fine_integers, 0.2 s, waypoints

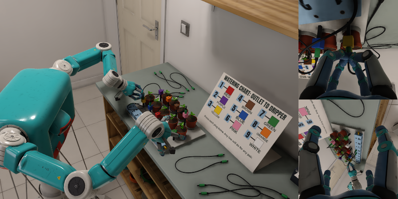R 604 -138 249, 25 60 -76, -96 24 -12, 126, tips 0 -73 123, 72 0 123, 0 72 123, -72 0 123. L 461 331 103, 70 28 -66, -70 47 -54, 1, tips 0 6 119, 6 0 118, 0 -9 121, -9 0 121. Base. Camera 603 -938 1003, -6 81 -59, 100 8 0
60351,-13845,24878,-15706,19246,4376,12610,0,-7260,12320,7246,0,12325,0,7243,12326,-7244,0,12325,46138,33112,10262,-12830,19083,-2145,133,0,560,11902,553,0,11845,0,-913,12088,-949,0,12103,0,0,0

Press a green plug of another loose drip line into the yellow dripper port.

60321,-13848,24862,-15705,19246,4379,12610,0,-7253,12323,7235,0,12329,0,7235,12329,-7235,0,12329,46109,33096,10278,-12830,19078,-2146,1488,0,1660,12302,1653,0,12345,0,-1613,12288,-1649,0,12303,-3,4,-3
